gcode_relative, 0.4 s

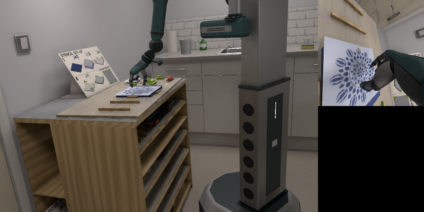R 435 390 916, 31 -13 -94, 32 95 -3, 35, tips 15 12 125, 15 82 125, 7 43 75. Base. Camera -869 1216 1227, 77 -57 -28, -61 -79 -9

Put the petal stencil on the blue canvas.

G91 G1 X3.7 Y-5.8 Z-18.9 A0.5 B-0.8 C-0.7 S36.0
